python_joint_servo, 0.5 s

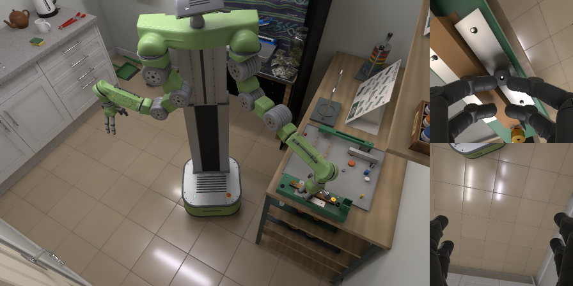R joints 101 -34 69 80 114 155 31, 22 -514 143, 0 0 -100, 95 -31 0, 126, tips 18 -74 147, 18 74 147, -18 74 147, -18 -74 147. L joints 37 22 58 1 33 -107 114, 478 503 74, -11 -6 -99, 45 -89 0, 9, tips 18 13 131, 18 -12 131, -18 -13 131, -18 12 130. Torso joints 787. Base. Camera 1136 77 1341, -62 -2 -79, 2 100 -4
right.servo_j([1.758, -0.600, 1.210, 1.400, 1.997, 2.698, 0.550])
right.gripper.move(0.126)
right.move_thumb(0.018, -0.074, 0.147)
right.move_index(0.018, 0.074, 0.147)
right.move_middle(-0.018, 0.074, 0.147)
right.move_ring(-0.018, -0.074, 0.147)
left.servo_j([0.644, 0.385, 1.017, 0.021, 0.577, -1.874, 1.993])
left.gripper.move(0.009)
left.move_thumb(0.018, 0.013, 0.131)
left.move_index(0.018, -0.012, 0.131)
left.move_middle(-0.018, -0.013, 0.131)
left.move_ring(-0.018, 0.012, 0.130)
torso.move(0.787)
base.move(0.000, 0.000, 0.000)

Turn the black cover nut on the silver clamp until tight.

right.servo_j([1.755, -0.604, 1.213, 1.403, 1.995, 2.700, 0.551])
left.servo_j([0.631, 0.343, 0.942, 0.174, 0.494, -1.854, 1.243])
left.gripper.move(0.010)
left.move_ring(-0.018, 0.012, 0.131)
